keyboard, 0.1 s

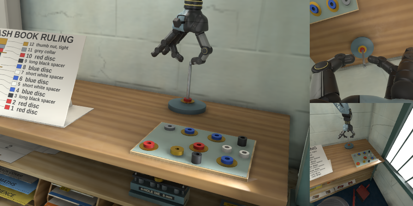R 121 197 1055, -2 100 4, -78 -4 63, 33, tips 0 -29 158, 30 123 159, 0 27 160, -30 123 159. Base. Camera 385, 1 32 95, 100 -5 0

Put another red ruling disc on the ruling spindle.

> a8 f8 s21 e1
